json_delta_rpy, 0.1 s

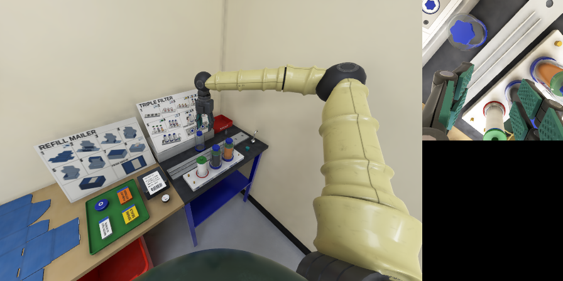R 776 -179 1040, -1 0 -100, -65 -76 0, 56. Base. Head -16 39. Camera 132 -25 1465, 75 -22 -63, -28 -96 0

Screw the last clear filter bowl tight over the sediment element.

{"arm": {"position": {"x": 17.3, "y": 3.6, "z": -13.6}, "rotation": {"roll": -0.1, "pitch": 0.0, "yaw": 6.6}}}
